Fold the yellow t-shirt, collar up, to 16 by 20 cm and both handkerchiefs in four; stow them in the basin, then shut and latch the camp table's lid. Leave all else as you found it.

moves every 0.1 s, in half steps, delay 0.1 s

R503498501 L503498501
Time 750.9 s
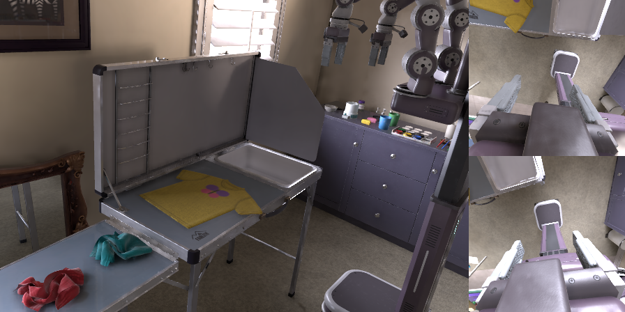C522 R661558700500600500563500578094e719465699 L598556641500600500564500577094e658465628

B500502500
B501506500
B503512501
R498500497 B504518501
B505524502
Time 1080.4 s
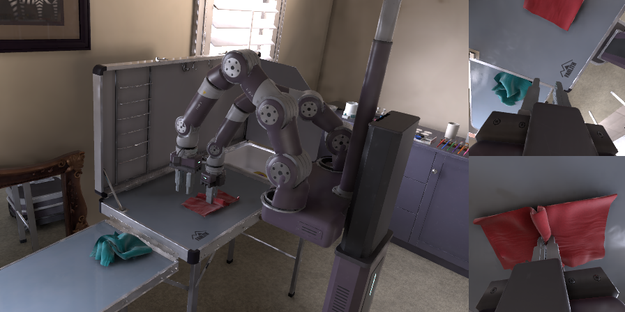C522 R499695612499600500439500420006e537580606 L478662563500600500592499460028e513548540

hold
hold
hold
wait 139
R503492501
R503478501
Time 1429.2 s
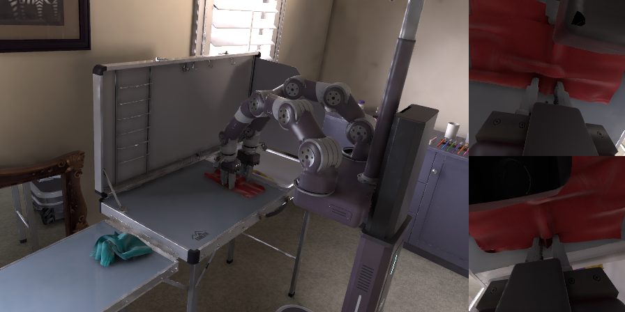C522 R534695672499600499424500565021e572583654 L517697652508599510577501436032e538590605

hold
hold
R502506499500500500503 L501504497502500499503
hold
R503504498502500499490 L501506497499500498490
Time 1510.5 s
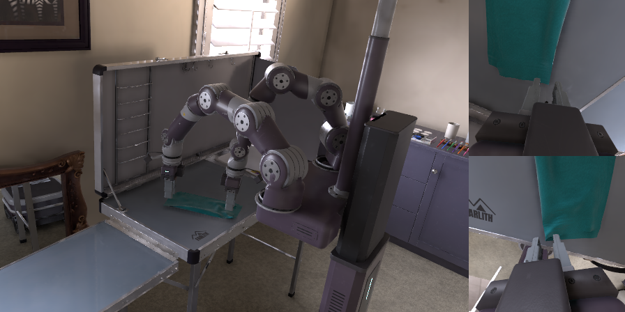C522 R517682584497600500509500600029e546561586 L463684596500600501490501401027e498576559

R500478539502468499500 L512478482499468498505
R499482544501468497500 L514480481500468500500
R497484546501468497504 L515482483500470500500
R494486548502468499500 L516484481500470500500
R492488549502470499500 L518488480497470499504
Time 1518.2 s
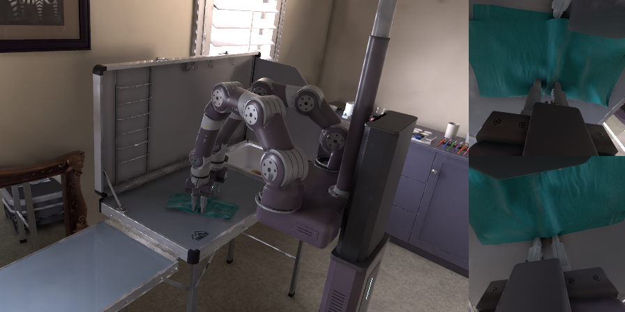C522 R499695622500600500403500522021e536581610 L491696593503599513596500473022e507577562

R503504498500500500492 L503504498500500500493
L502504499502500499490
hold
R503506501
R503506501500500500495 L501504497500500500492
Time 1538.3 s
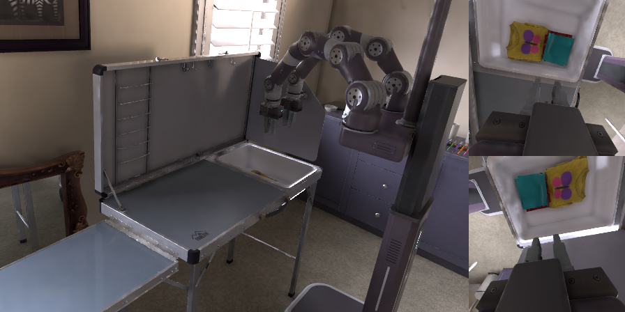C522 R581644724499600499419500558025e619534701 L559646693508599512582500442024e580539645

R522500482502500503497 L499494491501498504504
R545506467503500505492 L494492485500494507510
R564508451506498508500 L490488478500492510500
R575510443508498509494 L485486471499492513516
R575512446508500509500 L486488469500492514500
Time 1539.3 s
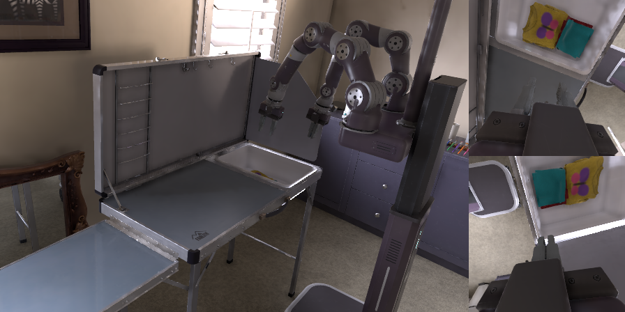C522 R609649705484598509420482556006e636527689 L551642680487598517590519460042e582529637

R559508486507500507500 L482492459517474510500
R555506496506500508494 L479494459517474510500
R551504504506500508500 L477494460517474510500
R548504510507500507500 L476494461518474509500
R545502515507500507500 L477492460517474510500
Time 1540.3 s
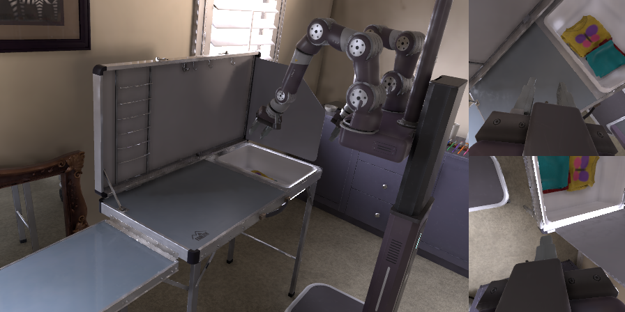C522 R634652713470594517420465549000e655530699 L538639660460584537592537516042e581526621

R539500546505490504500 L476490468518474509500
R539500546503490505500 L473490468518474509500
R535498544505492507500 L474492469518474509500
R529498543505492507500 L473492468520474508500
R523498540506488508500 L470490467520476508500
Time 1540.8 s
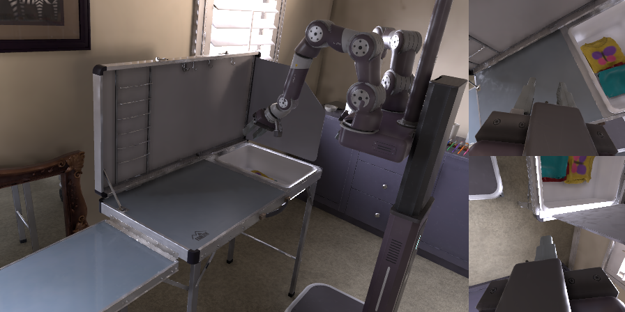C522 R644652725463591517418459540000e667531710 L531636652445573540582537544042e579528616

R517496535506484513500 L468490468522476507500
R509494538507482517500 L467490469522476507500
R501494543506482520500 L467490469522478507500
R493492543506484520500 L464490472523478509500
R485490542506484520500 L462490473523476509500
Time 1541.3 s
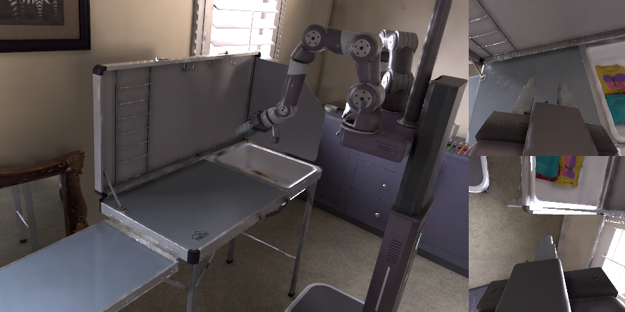C522 R645651737447583514420445524000e677535720 L521634645432561541568529567042e575531612

R479490536506482520500 L464490472522476507500
R473490531505482518500 L464488472522478507500
R464490525504480519500 L462488470525480507500
R454490517503480522500 L462486470527484508500
R443488512503478522500 L462486470529484507500
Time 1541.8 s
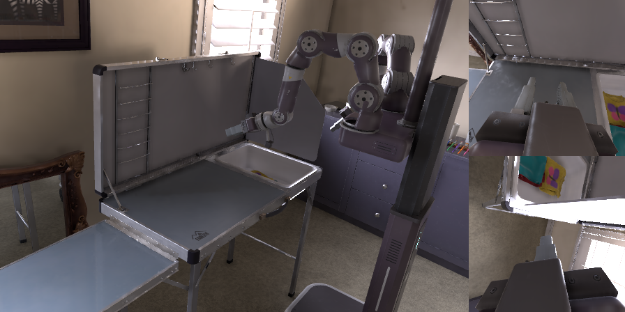C522 R636649745431572506429430508000e677541727 L511631638422548540552515584042e571536608

R435488508502478520500 L464486472529484507500
R440490505502482518500 L471488476523488506500
R452492501502488513500 L479490480517492503500
R474494498501494509500 L489492488509494503500
hold
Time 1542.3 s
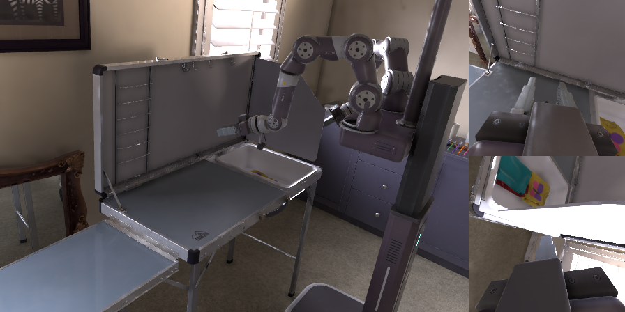C522 R622648747422562496438421497000e671546730 L503628633416537539542500591042e567540604

R501498497 L502498499
hold
hold
hold
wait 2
R498496494499498503500
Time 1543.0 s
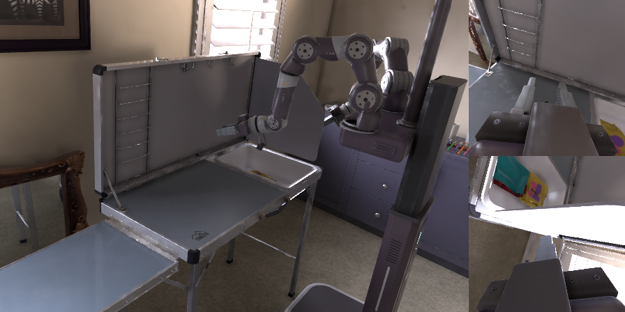C522 R622648747421561496439421497000e670547730 L503628633416537539542500591042e567540604

R494496492
R493496490501498504500
R493496490499498506500
R493496490499498506500
R492494488501496504500
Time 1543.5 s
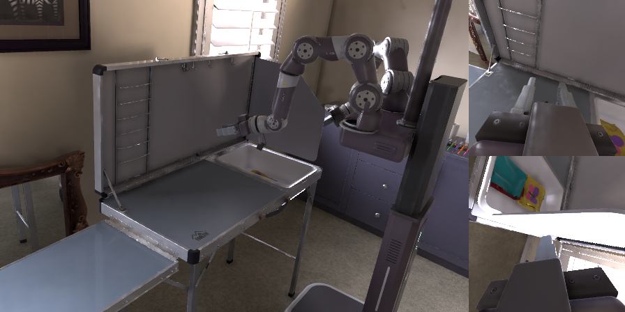C522 R620647745419558494442419496000e670548731 L503628633416537539542500591042e567540604

R492496488501496504500
R493496490
R493496490498498504500
R494496487499498506500
R494496487501498504500
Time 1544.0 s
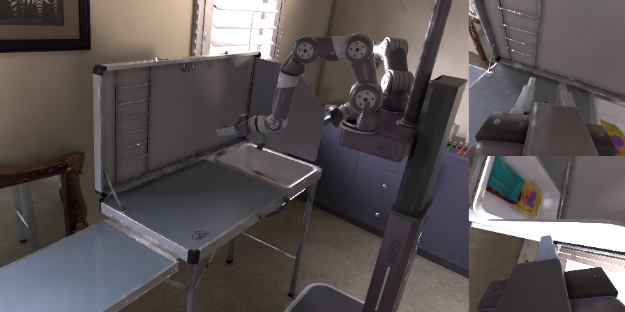C522 R618647742417555491445416495000e669549731 L503628633416537539542500591042e567540604

R493496490501498504500
R493496490
R493496490499498503500
R493496490
R493498490
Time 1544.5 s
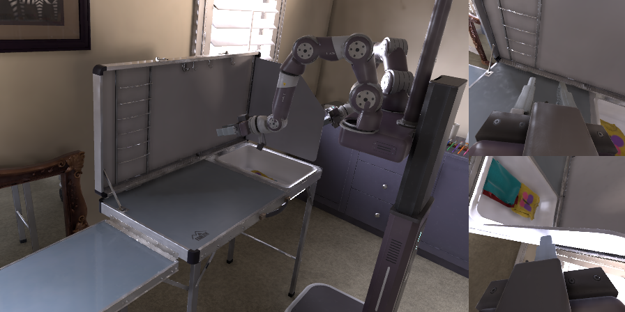C522 R616646740416553490448415494000e668549730 L503628633416537539542500591042e567540604

R493498490501500502500
R493496490
R494496487
R494496487498500501500
R493498490
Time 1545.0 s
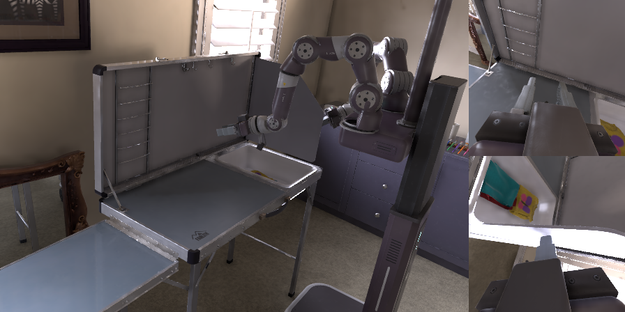C522 R613646738415552490448415494000e666549730 L503628633416537539542500591042e567540604

R493498490499502503500
R493498490
R493496490
R493496490
hold
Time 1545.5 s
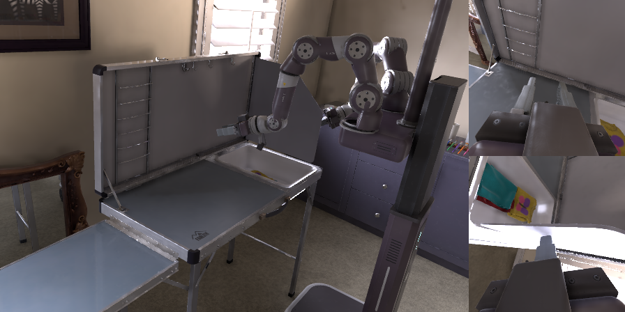C522 R611645736414551491449414495000e664549729 L503628633416537539542500591042e567540604

R499498496
hold
hold
R493498490501500502500
R482496481
R472494470501502504500
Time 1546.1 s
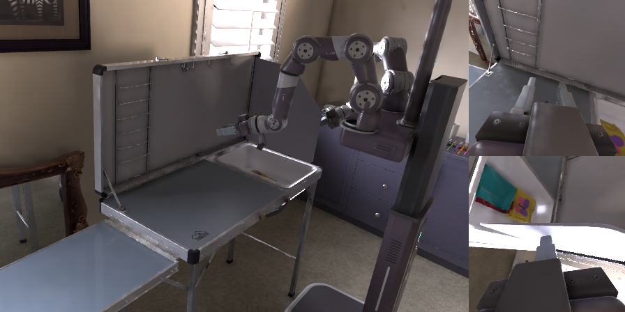C522 R609645734414550491450414495000e662549728 L503628633416537539542500591042e567540604

R463494464
R461492464501502504500
R460492467499502506500
R460492470499504506500
R460490470501504504500
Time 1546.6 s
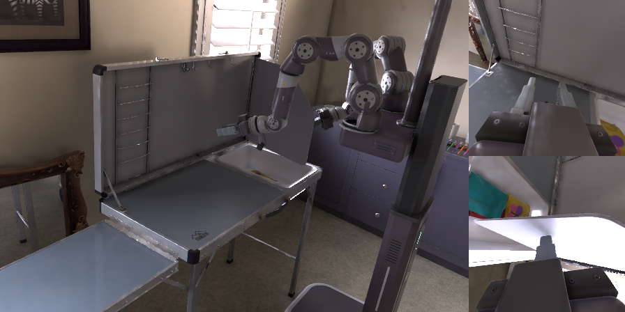C522 R598644725412547493454411496000e653549723 L503628633416537539542500591042e567540604

R459490472501504504500
R456490475499504506500
R454490476499504506500
R455488477501506504500
R454488478501506504500
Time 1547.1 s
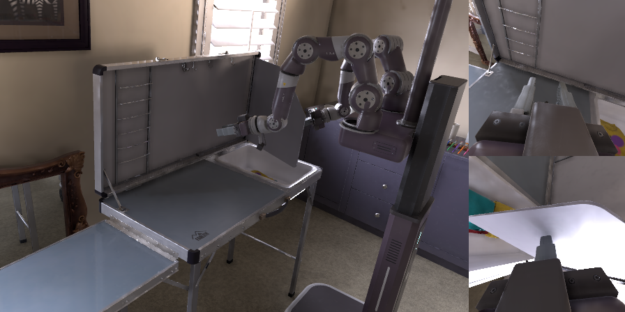C522 R585641718410543497457410498000e641549716 L503628633416537539542500591042e568540604

R453490481501504504500
R451490482502504506500
R454488486500506507500
R453488488499508506500
R450490491501508504500
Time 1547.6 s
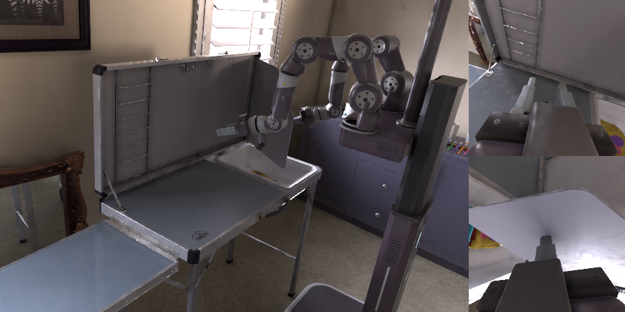C522 R571639714408538502462408501000e631549708 L503628633416537539542500591042e567540604

R448490492501508504500
R451490492501508504500
R451488495501508504500
R450488498501506504500
R451488500502506506500
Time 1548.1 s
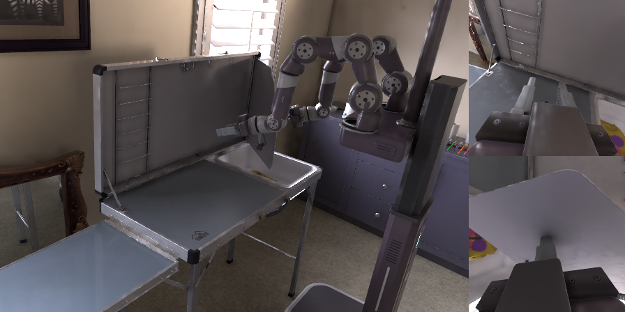C522 R557636712406534508466406503000e623550701 L503629633416537539542500591042e568540604

R451488502502508506500
R452490504501508504500
R450490505501508504500
R451488507502508506500
R452488508502508506500
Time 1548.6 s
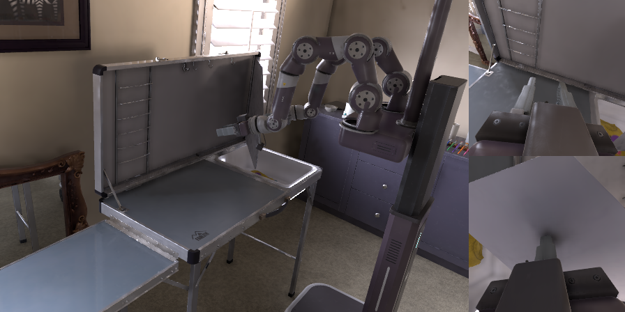C522 R542634714406529515471404504000e617552695 L503629633416537539542500591042e568540604

R452488511501508504500
R453488513501508504500
R453488516502508506500
R454490517502508506500
R454490517502508503500
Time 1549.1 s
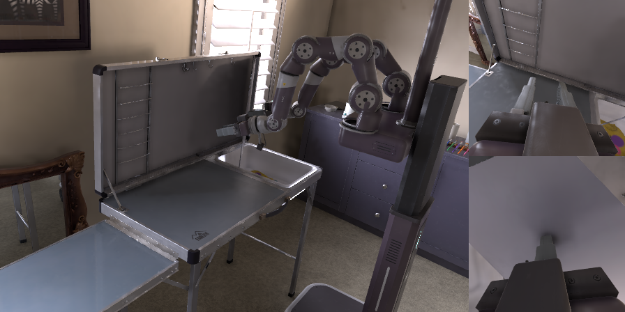C522 R528631717405524522477403505000e612556693 L503629633416537539542500591042e568540604

R455488519502510503500
R457486522502510506500
R457486522502508506500
R457488525501506504500
R459488526501506504500
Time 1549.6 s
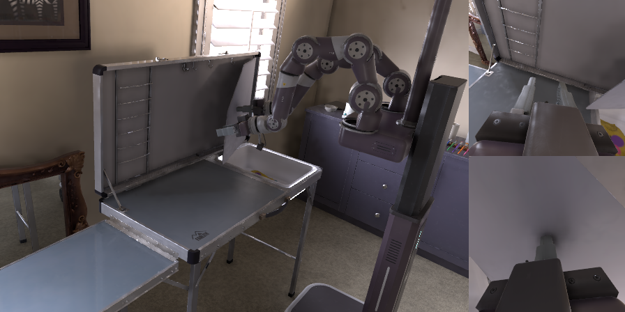C522 R515628723406520529481402506000e608562692 L503629633416537539542500591042e568540604

R470488523502506503500
R478490518502504503500
R490494510
hold
hold
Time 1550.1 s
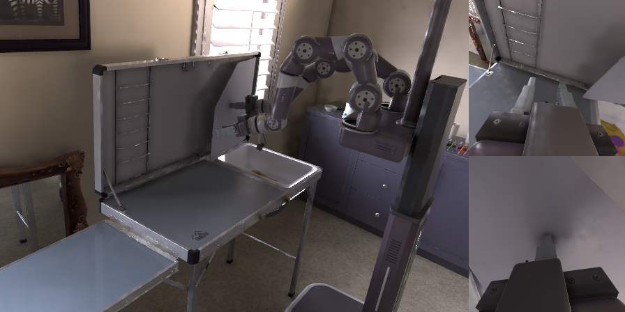C522 R509627727407517532484401506000e606565692 L503629633416537539542500591042e568540604

hold
hold
hold
R504498502
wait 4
R499498503
R496498505500502500500
R495498506
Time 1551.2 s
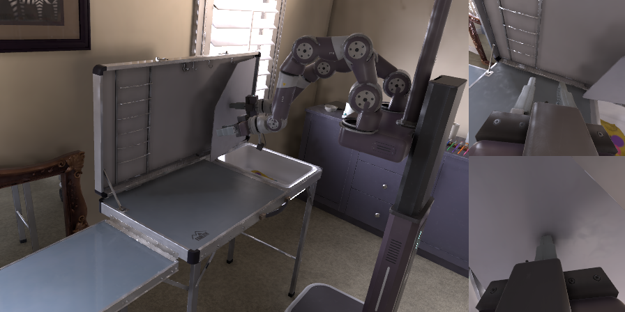C522 R509627727407517532484402506000e606566692 L503629633416537539542500591042e568540604

R495496506
R495496506
R493496507
R493498507
R495498506501502502500
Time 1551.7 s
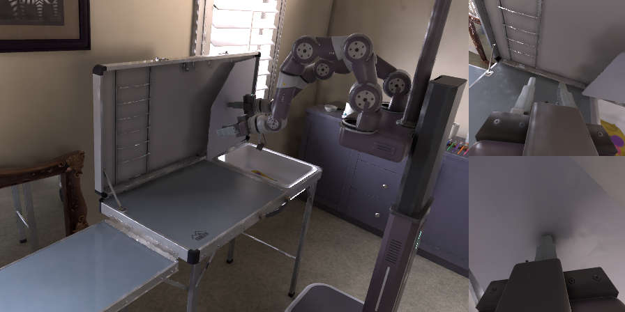C522 R506627729407517533484402506000e606568693 L503629633416537539542500591042e568540604

R495498506
R495498506
R493496507
R493498507
R495496506500502500500
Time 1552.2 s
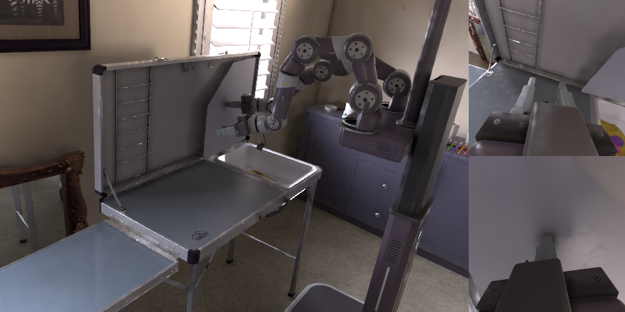C522 R504627731407517533484401505000e605571693 L503629633416537539542500591042e568540604

R495498506
R493498505
R495496506
R495498506
R493498507
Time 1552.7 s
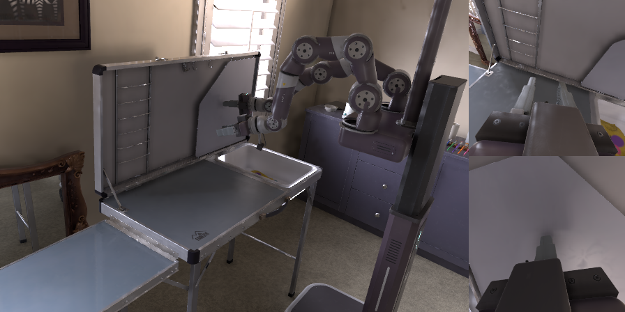C522 R501626733408517534484401506000e604573694 L503629633416537539542500591042e568540604

R495496506500502500500
R495498506
R493496505
R495498506
R495496506
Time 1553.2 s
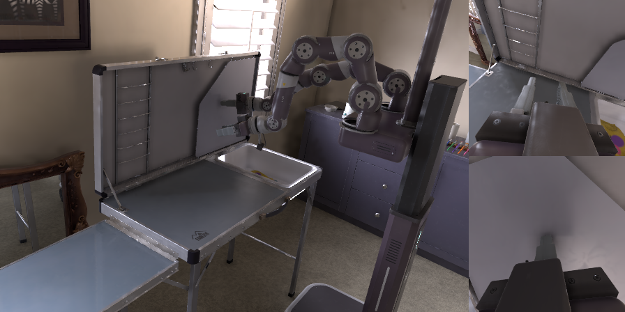C522 R498626734408517535484401506000e604576694 L503629633416537539542500591042e568540604

R503498501
hold
hold
hold
hold
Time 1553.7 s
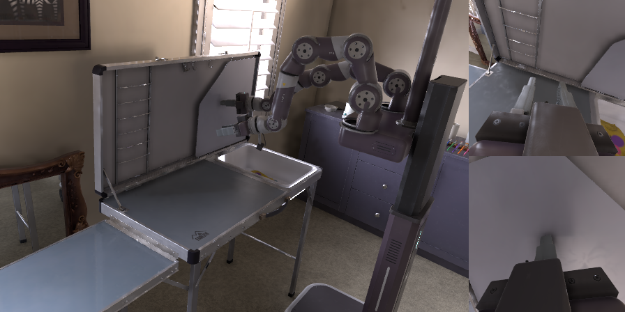C522 R498626734408517535484401506000e604576694 L503629633416537539542500591042e567540604

hold
R506496501
R520490498499502498500
R540480494
R561468490498504497500
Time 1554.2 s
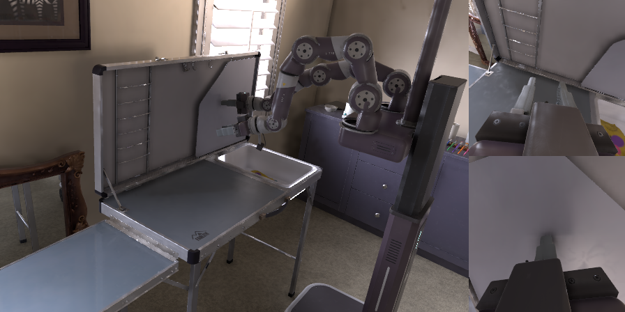C522 R501625734408518536483402506000e605570694 L503629633416537539542500591042e567540604

R574458491498506497510
R571452497498506497506
R565450506497506495507
R561448514497506492500
R559446522496508491516
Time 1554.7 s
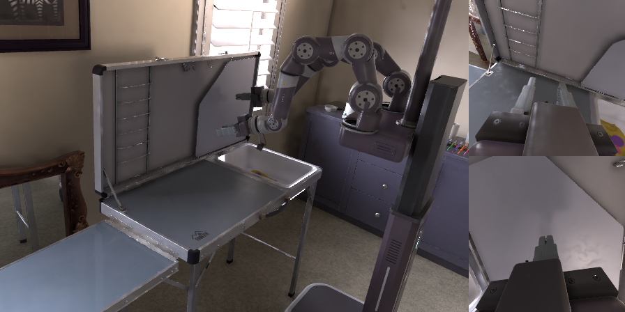C522 R519614733411522540480402510002e613547693 L503629633416537539542500591042e567540604

R558440528494510492500
R558438528495510493524
R556436532497508492500
R552432533496508491508
R548430530496510491500
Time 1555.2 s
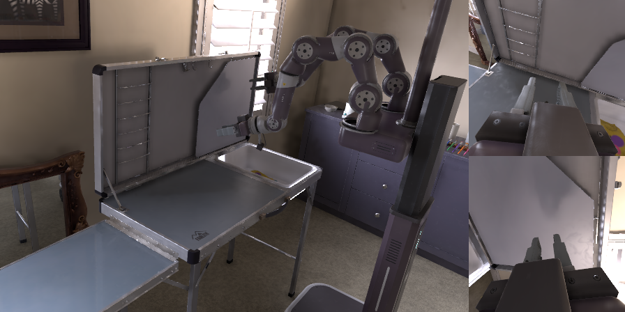C522 R534598741416530546474405515034e625528693 L503629633416537539542500591042e567540604

R544430528496508491511
R539430524493506490500
R536428524492506488510
R533422523493506486500
R532420522493506486510
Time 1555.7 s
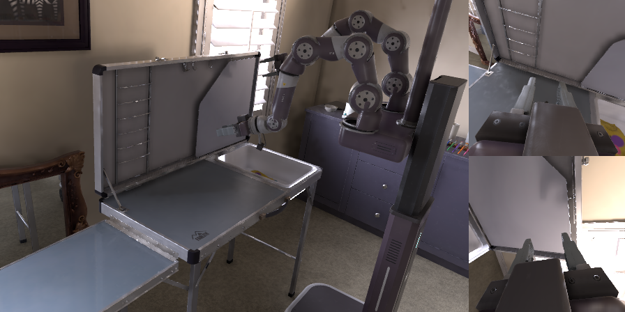C522 R545580748423540549466408522055e637513690 L503629633416537539542500591042e567540604

R528418520491506487500
R523424516492504488500
R517448510494502492500
R509480506
hold
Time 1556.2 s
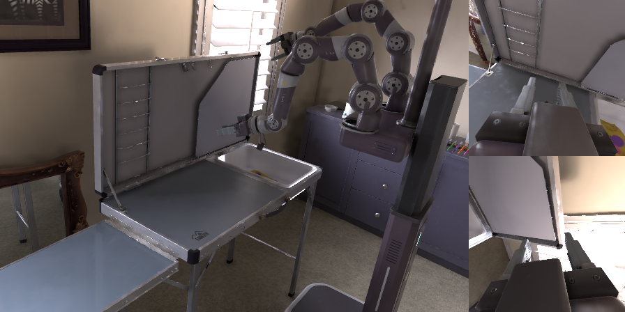C522 R551563752429551549458414529065e643504688 L503628633416537539542500591042e567540604

hold
hold
hold
R504494499500500500506
R504486499497500499500
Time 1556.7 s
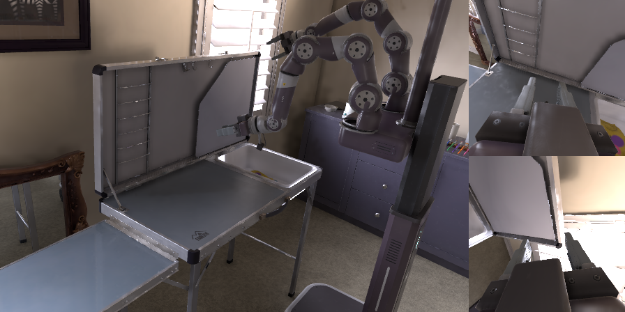C522 R551563752429551549458414529066e643504688 L503628633416537539542500591042e568540604

R506480505498502497500
R510474510499504496500
R509476506498502497500
hold
hold
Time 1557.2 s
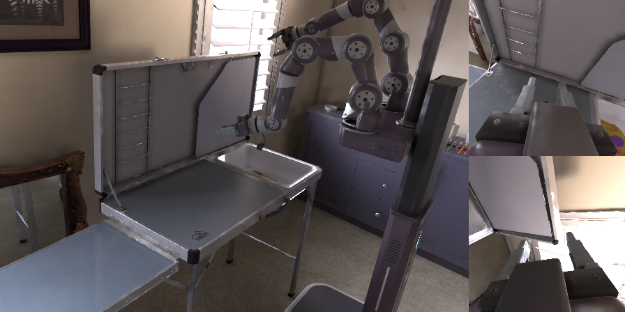C522 R552558753432553550457415531071e643501687 L503629633416537539542500591042e567540604

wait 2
R502498499500500500500
B501504500
B503512500
B505523500
B507534500
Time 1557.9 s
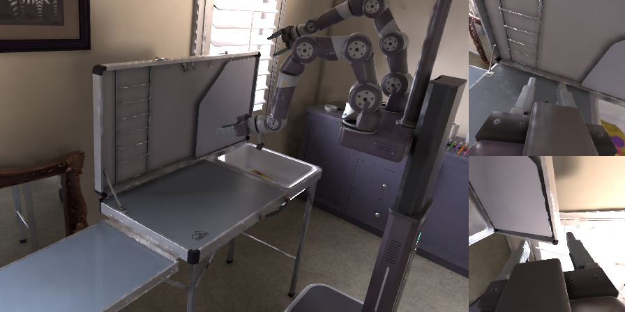C522 R550558752432553550457415532071e639501684 L502628632416537539542500591042e564540601

B510544501
B512551501
B513557500
B513562500
B514564501
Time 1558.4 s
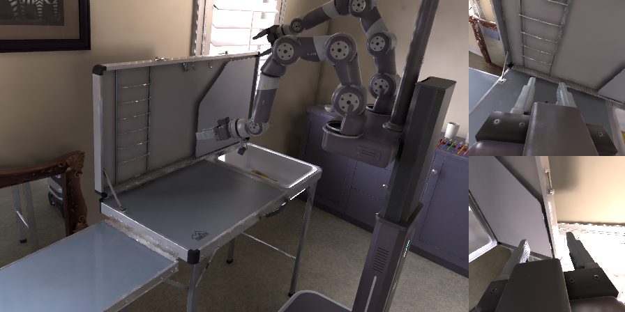C522 R529558733432554550457416531071e618501664 L480629612416537539542500591042e542540581

B514565501
B514563501
B513559501
B512552501
B510546500
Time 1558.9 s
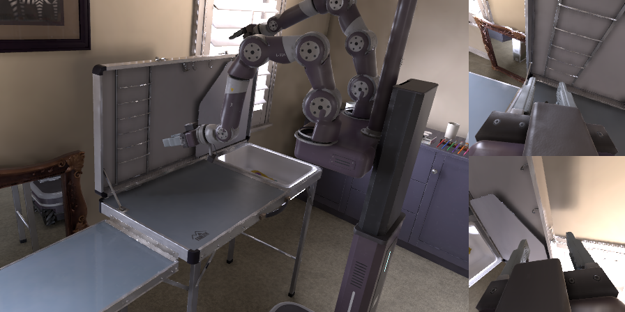C522 R502558708432554550456416531071e592501642 L454629588416537539542500591042e517540558

B508535500
B506526500
B503515500
hold
hold
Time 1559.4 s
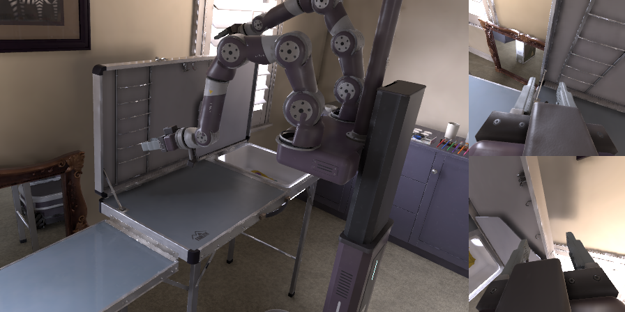C522 R491558698432554550456416531071e584501633 L443629578416537539542500591042e508540550

hold
hold
hold
R499498496
hold
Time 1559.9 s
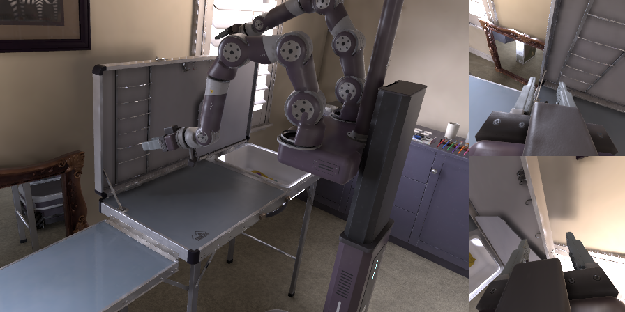C522 R492558699432554550456416531071e584501634 L444629579416537539542500591042e508540550

hold
hold
hold
R493504505499500498500 L498514497499502498500
R485510510497500495500 L494530495497504495500
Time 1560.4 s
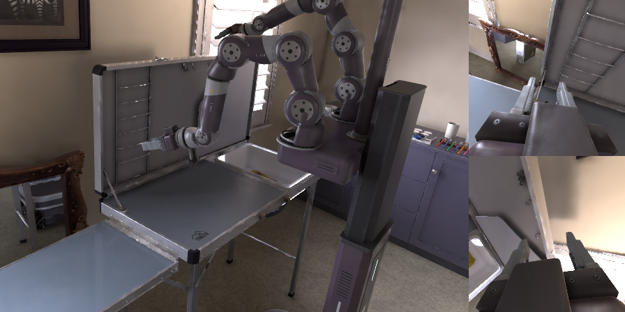C522 R492558699432554550456416531071e583501634 L444629579416537539542500591042e507541550

R477516516493500490500 L488546496496506491500
R472518519492498488500 L485556496495506489500
R474522518492498488500 L482560495494506487500
R477520516492500491500 L483560497494508487500
R480518516492500491500 L484558499494508487500
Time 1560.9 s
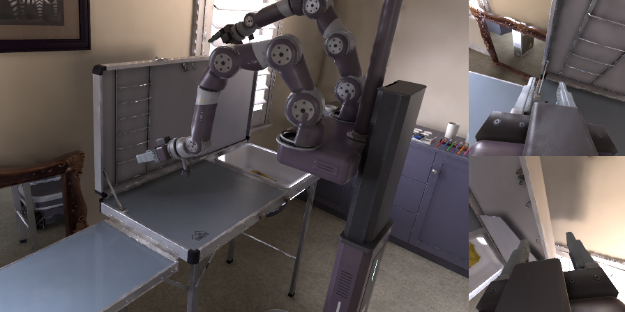C522 R484563704437563545448423536071e574508640 L439643578422546542547500588042e501551548

R481518515493498490500 L483556500494506487500
R483520514495500493500 L480556502494506487500
R483520514 L479558505492506488500
R485520510499500498500 L476556507492506488500
R488518511 L474554508492506488500
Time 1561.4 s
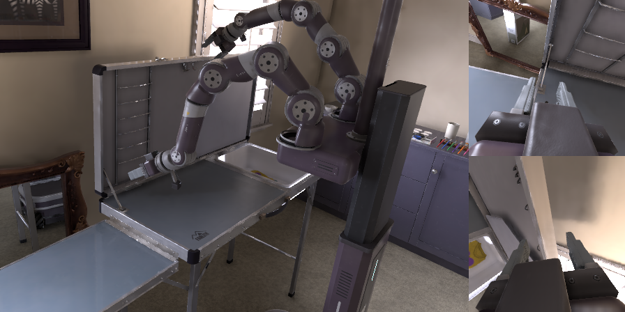C522 R478569708441569542443428540071e568515645 L433660579430557543553500585042e495562548

R488516511499500498500 L474552511493506490500
R488516511499500498495 L473552514493506490500
R490518510 L471552515494504492500
R490516510500500500493 L471546518497502495500
R493512507 L475536517498502497500
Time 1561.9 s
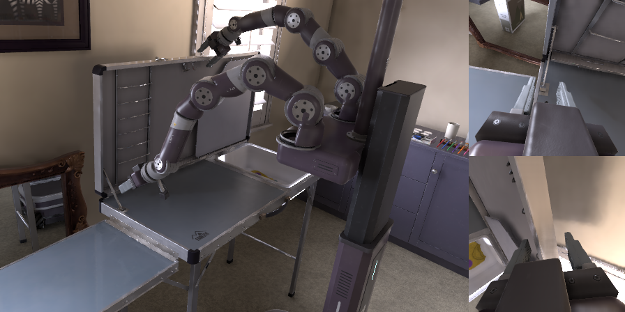C522 R474574711442571541442430541064e563522649 L425676583438566543557500582042e490577550

R496506505 L482526512
R498502501 L492512506
R502498499
R504498499
hold
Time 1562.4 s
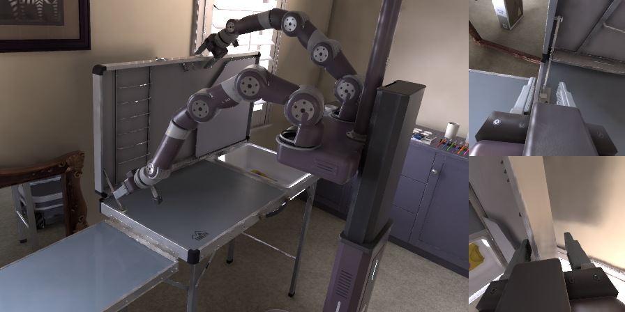C522 R473576712442571541442429541064e562523649 L421681585439567543558500582042e490582551

hold
hold
L501496502
L502496503
hold
hold
